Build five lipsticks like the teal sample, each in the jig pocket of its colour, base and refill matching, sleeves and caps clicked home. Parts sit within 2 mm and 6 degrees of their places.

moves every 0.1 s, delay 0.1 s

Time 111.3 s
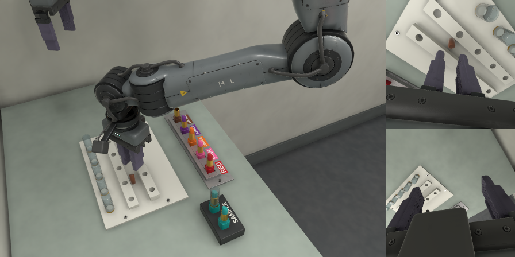C543 R416604446500600500512500599094e500556480 L463651379499600500417500556022e550570370

hold
hold
hold
L499509500
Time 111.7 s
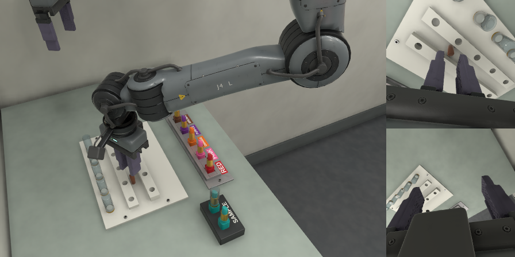C543 R416604446500600500512500599094e500556480 L462652378499600500418499557022e549571371

L499517500
L500517500
L501514500499500499488
L500509500
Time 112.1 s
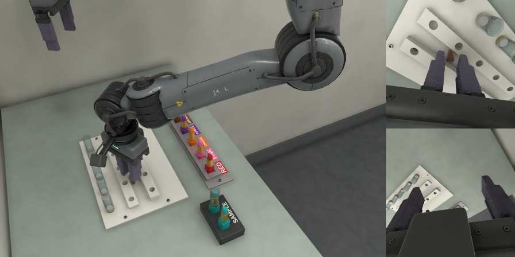C543 R416604446500600500512500599094e500556480 L462658378499600500418499557022e547571370

L499504500500500500500
hold
hold
hold
hold
